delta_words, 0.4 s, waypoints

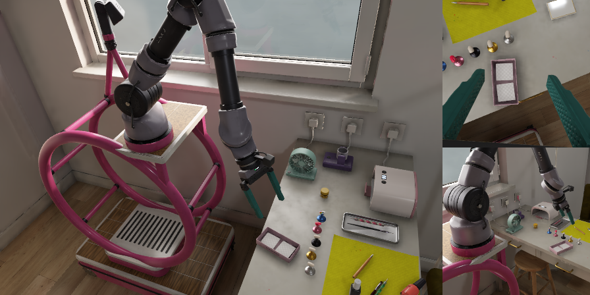R 86 725 683, 36 88 -31, -75 7 -65, 80. Camera 1694, -5 59 80, 100 8 0

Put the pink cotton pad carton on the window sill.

R right 38 down 157 away 28 tipnear 4 ccw 9 tipleft 2
